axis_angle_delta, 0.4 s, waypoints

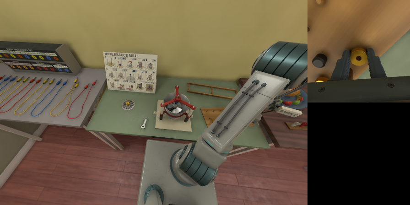R 362 -358 23, 0 0 -100, -57 -82 0, 28. Base. Camera -4 159 652, 58 7 -81, 12 -99 0

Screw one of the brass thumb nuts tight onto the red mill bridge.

position: 0.5 1.6 7.2; rotation: -0.02 -0.01 1.00 2.5; gripper: 1.5
base: 0.0 0.0 0.0
